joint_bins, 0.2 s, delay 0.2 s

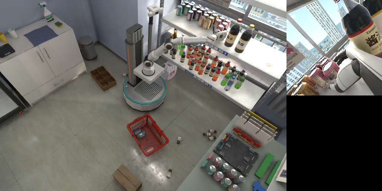R joints -30 30 48 51 69 -9, 558 594 1150, -53 81 -26, 83 55 3, 64, tips 22 24 176, 34 109 178, 9 110 177, -14 61 80, -31 60 72. Torso joints 202. Base. Camera 1086 -1282 2333, -39 45 -81, 75 66 1

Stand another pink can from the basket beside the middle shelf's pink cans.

135 128 126 127 137 124 141 128 128 128 128 128 128 128 127 128 128 126 132 129 126 132 128 128 128 128
